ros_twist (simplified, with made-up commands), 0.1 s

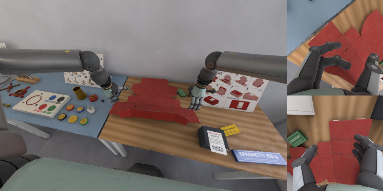R 587 -257 117, -1 0 -100, -100 -2 1, 99, tips 0 -59 145, 23 57 147, 0 58 146, -23 57 147. L 524 251 151, 27 -4 -96, 70 -68 22, 59, tips 0 98 130, 23 6 137, 0 22 97, -23 0 140. Base. Camera 134 11 641, 66 9 -75, 14 -99 0

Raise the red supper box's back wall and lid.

right_twist: {linear: {x: -0.116, y: -0.038, z: -0.053}, angular: {x: 0.00, y: 0.00, z: 0.00}}
right_gripper: {position: 0.100}
right_thumb: {thumb_x: 0.000, thumb_y: 0.000, thumb_z: 0.000}
right_index: {index_x: 0.000, index_y: 0.000, index_z: 0.000}
right_middle: {middle_x: 0.000, middle_y: 0.000, middle_z: 0.000}
right_ring: {ring_x: 0.000, ring_y: 0.000, ring_z: 0.000}
left_twist: {linear: {x: 0.207, y: 0.094, z: -0.071}, angular: {x: 0.24, y: -0.16, z: -0.64}}
left_gripper: {position: 0.059}
left_thumb: {thumb_x: 0.000, thumb_y: 0.000, thumb_z: 0.000}
left_index: {index_x: 0.000, index_y: 0.000, index_z: 0.000}
left_middle: {middle_x: 0.000, middle_y: 0.000, middle_z: 0.000}
left_ring: {ring_x: 0.000, ring_y: 0.000, ring_z: 0.000}
cmd_vel: {linear: {x: 0.000, y: 0.000}, angular: {z: 0.00}}
